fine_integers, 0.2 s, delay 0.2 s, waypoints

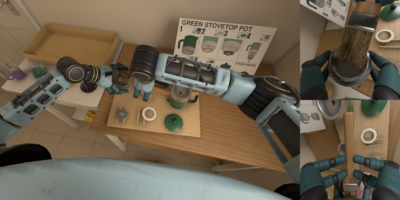R 430 69 187, 30 4 -95, -93 21 -29, 10, tips 19 -14 108, 19 13 108, -19 13 108, -19 -13 108. L 469 180 153, 43 -51 -75, -90 -14 -41, 81, tips 19 47 131, 19 -50 132, -19 -52 132, -19 52 132. Base. Head 8 62. Camera 118 11 674, 46 6 -88, 14 -99 0
43016,6898,18694,-18024,22250,-2300,1016,1857,-1360,10778,1857,1276,10787,-1857,1338,10800,-1857,-1329,10839,46908,18035,15299,20551,-20076,10856,8101,1876,4745,13141,1857,-4976,13185,-1857,-5188,13166,-1857,5210,13153,0,0,0,1397,10816

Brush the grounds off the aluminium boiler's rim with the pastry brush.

45652,7590,19921,-20536,19089,-2597,0,1859,-627,10250,1857,391,10175,-1857,263,9972,-1857,-546,10443,46151,17034,16109,20053,-21899,9134,6653,1845,3414,13162,1957,-2577,13085,-1757,-2592,13144,-1757,2710,13153,0,-2,1,1392,10755
